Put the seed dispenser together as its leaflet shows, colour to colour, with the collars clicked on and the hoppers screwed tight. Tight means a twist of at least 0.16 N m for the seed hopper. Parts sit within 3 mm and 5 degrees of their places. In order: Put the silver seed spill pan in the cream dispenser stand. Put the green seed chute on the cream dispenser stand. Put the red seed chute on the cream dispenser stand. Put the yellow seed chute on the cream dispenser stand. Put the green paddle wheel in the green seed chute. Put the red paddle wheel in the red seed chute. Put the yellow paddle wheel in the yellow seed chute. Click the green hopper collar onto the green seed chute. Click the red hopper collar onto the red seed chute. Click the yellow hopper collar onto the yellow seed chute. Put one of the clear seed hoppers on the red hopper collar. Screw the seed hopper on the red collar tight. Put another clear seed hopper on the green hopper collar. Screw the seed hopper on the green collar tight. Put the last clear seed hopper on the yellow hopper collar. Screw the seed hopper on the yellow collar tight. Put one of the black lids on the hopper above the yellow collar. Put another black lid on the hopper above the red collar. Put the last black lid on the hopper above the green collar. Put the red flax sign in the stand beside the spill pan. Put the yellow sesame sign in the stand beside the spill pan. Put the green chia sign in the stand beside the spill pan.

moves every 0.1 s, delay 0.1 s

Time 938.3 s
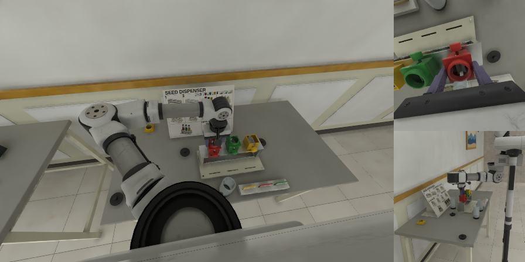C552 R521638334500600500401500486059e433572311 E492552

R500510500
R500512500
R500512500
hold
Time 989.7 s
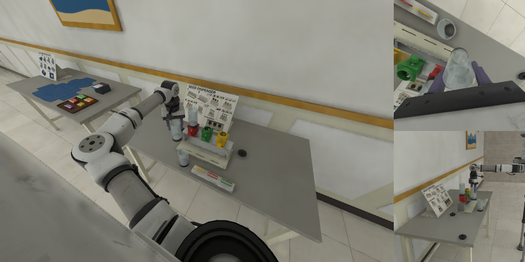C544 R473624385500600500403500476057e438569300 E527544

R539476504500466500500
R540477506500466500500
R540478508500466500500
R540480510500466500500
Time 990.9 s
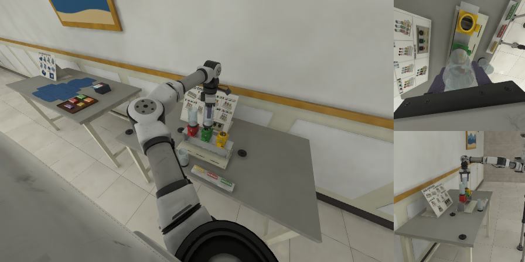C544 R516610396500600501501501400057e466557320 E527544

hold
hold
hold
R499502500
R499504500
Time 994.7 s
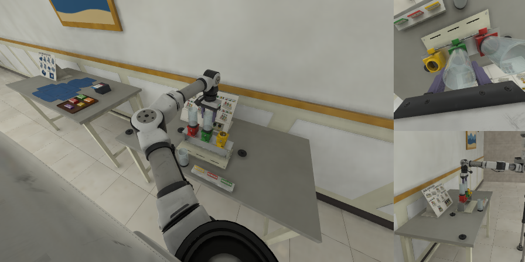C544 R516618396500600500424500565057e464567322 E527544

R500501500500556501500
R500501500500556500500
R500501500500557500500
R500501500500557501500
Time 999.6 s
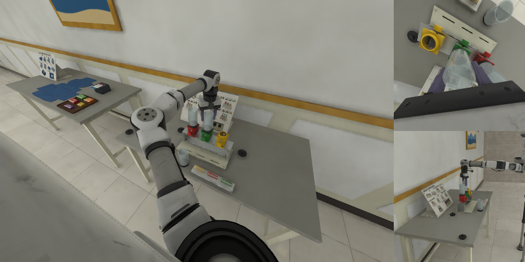C544 R516619396500600500402500480057e465565322 E527544

R500500500500522500500
R500500500500541500500
R500500500500552500500
R500500500500554500500
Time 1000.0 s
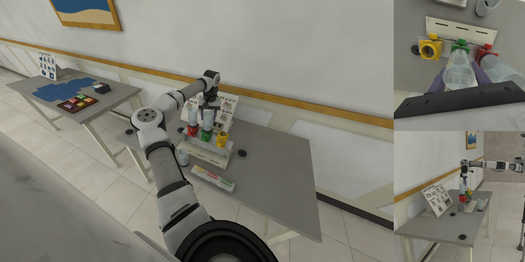C544 R516619396500600500402500518057e465565322 E527544

R500500500500554500500
R501500500500554500500
R500500500500554500500
R500500499500554500500
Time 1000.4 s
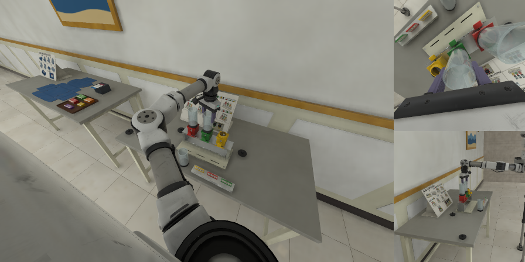C544 R517619396500600500442500581057e465567322 E527544

R500500499500554500500
R500500500500554500500
R500500500500554500500
R500500500500555500500
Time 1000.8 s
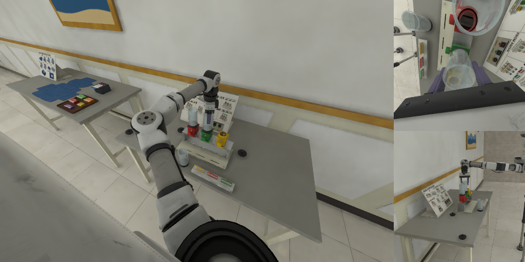C544 R517619396500600500514500599057e464568322 E527544

R500501500500555500500
R500500500500554500500
R500500500500554500500
R499501500500554500500
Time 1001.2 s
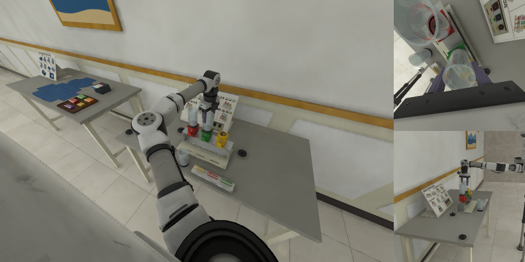C544 R517619396500600500579500561057e464569322 E527544

R499501500500554500500
R499501500500553500500
R500500500500547500500
R500500500500538500500
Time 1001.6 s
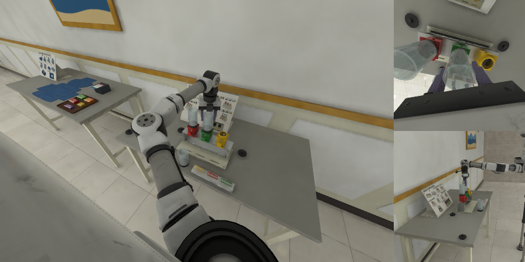C544 R516619396500600500599500490057e464570322 E527544

R500500500500522500500
hold
R500500500500501500500
hold
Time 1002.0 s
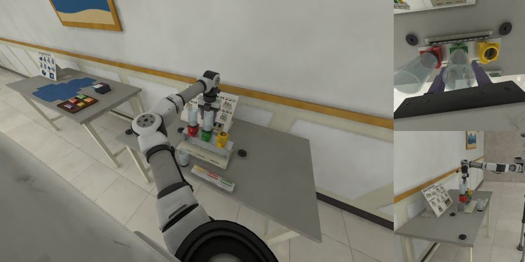C544 R516619396500600500593500464057e464570322 E527544

R500500500500500500510
R500500500500500500509
R500499500
hold
R500500500500497500500
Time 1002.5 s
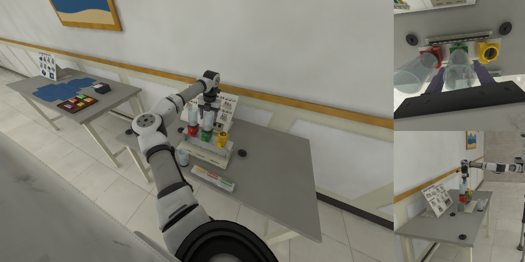C544 R516619396500600500593500464066e464570322 E527544

R500500500500478500500e500502500
R500500500500456500500
R501500500500444500500
R501500500500442500500
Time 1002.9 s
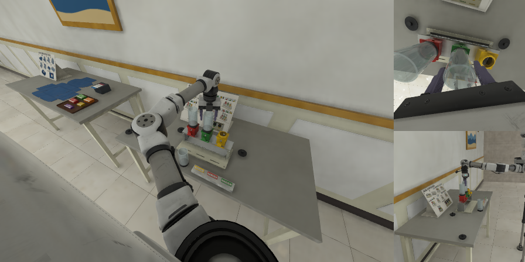C544 R516619396500600500600500504066e464570322 E527544

R501500500500442500500
R500500501500442500500
R500500501500443500500
R500500500500443500500
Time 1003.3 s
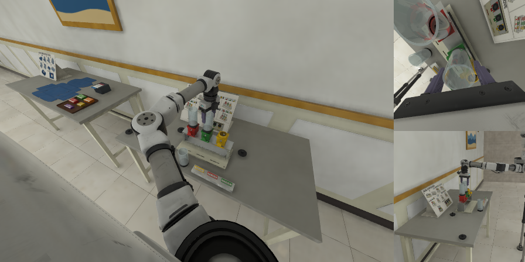C544 R517619396500600500565500576066e464569322 E527544

R500500500500442500500
R500500500500442500500e500500500
R500500501500442500500
R500500500500442500500
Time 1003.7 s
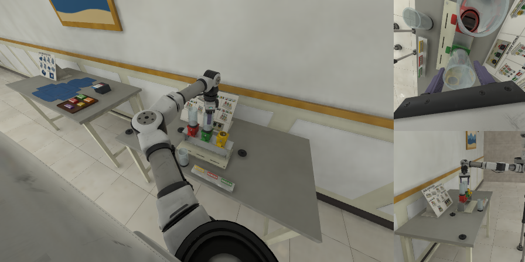C544 R517619396500600500490500599066e464568322 E527544

R500500500500442500500
R500500500500442500500
R500500501500442500500
R500500500500443500500
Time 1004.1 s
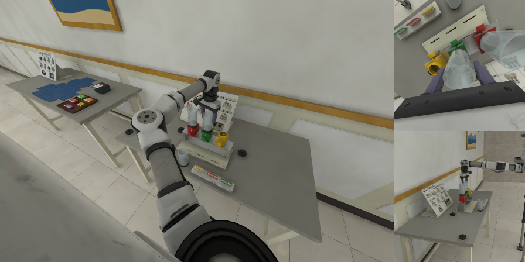C544 R517619396500600500420500560066e465567322 E527544

R499500500500443500500
R499500500500444500500
R499500500500450500500
R500500500500459500483
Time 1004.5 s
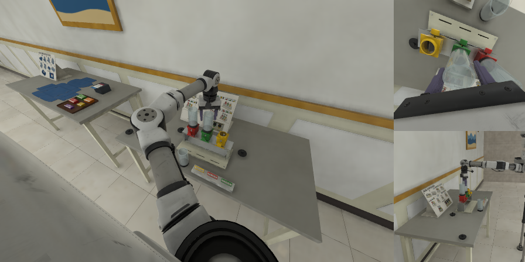C544 R516619396500600500401500485066e465565322 E527544

R500500500500476501500
hold
R500500500500499500500
hold
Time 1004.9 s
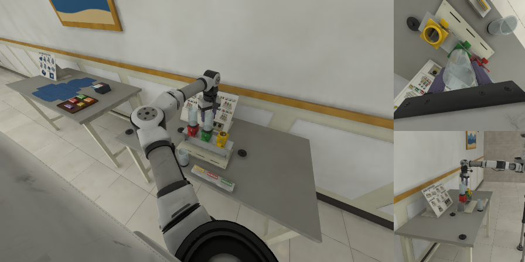C544 R516619396500600500410500457057e465564322 E527544

hold
R500500500500504500500
R501500500500521500500
R501500500500540500500
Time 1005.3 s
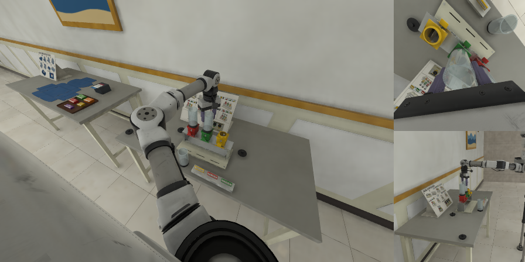C544 R516619396500600500408500461057e465564322 E527544

R501500500500551500500
R500500500500553500500
R500500500500554500500
R500500500500554500500
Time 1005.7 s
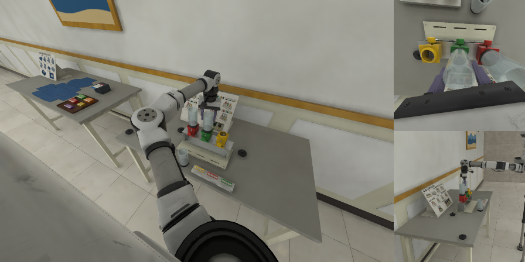C544 R516619396500600500405500530057e465565322 E527544

R500500500500553500500
R500500500500553500500
R500500500500554500500
R500500499500554500500e499507501
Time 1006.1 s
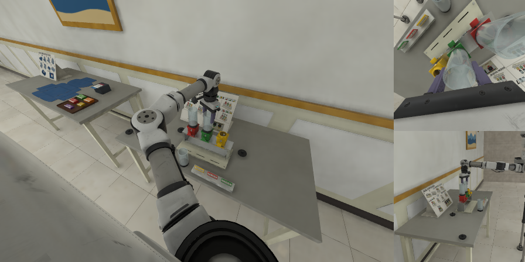C544 R517619396500600500452500587057e465567322 E527544

R500500499500553500500
R500500500500553500500
R500500500500553500500
R500500500500554500500
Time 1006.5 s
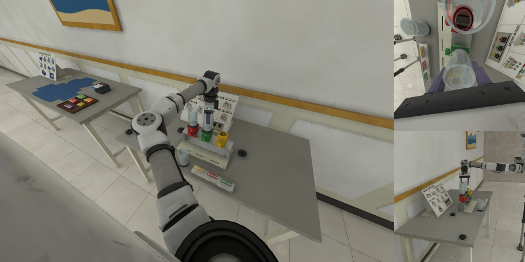C544 R517619396500600500525500597057e464569322 E527544

R500500500500554500500
R500500500500554500500
R500500500500553500500
R500500500500551500500
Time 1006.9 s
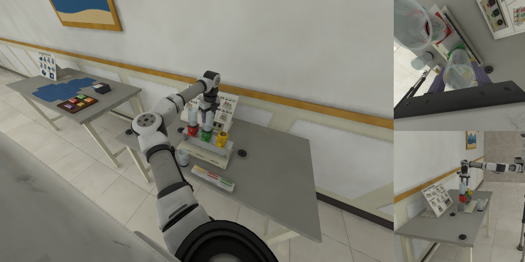C544 R517619396500600500585500553057e464570322 E527544

R500500500500541500500
R500500500500529500500
R500500500500523500500
R500500500500520500500
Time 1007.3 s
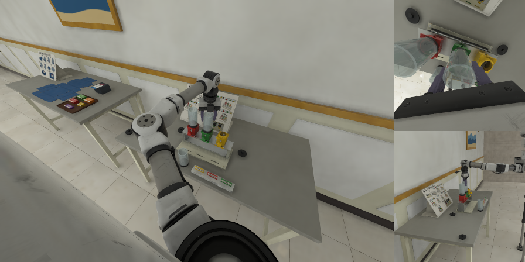C544 R516620396500600500600500503057e464571322 E527544

R500500500500513500500
hold
hold
R500500500501501500515
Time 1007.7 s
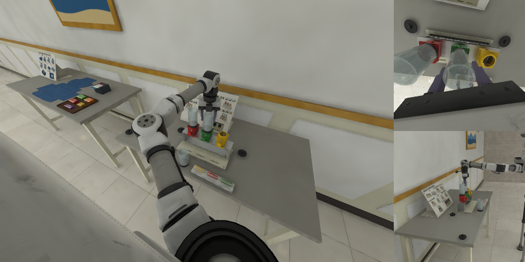C544 R516620396500600500599500488057e464571322 E527544

hold
R500500500500501500500
hold
hold
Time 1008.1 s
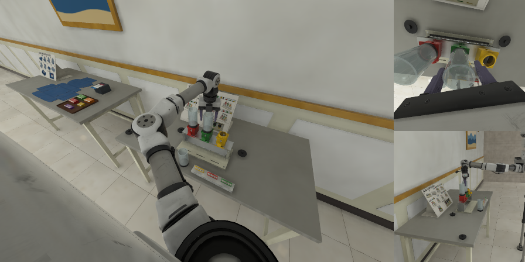C544 R516620396500600500599500488072e464571322 E527544

hold
R499499500
R500491500
R500481500
R500468500
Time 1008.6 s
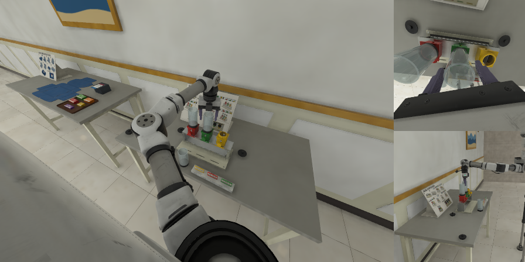C544 R516617396500600500599500487072e464570322 E527544

R499458500500498500506
R499453499500491500500
R496454496500482500500
R486467487500474500500
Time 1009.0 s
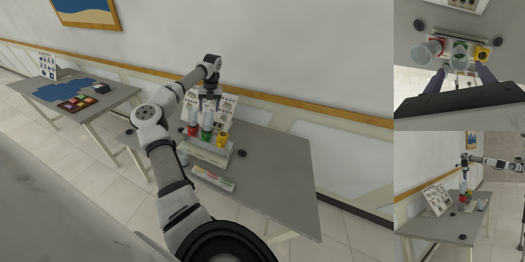C544 R516600396500600501600500496073e466562322 E527544

R474484479500468501500
R468502474500465500500
R469514474500465500500
R471522475499465500500
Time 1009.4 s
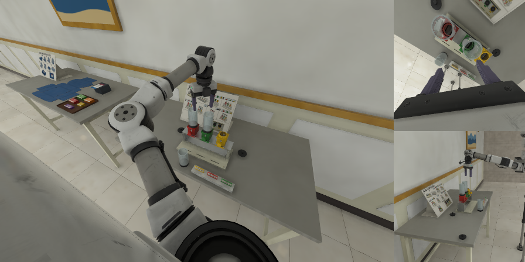C544 R506595387500600501592500540078e458557315 E527544

R472525476499465500500
R473528477499465500500
R475530479500465500500e473514476
R477532480500466500500
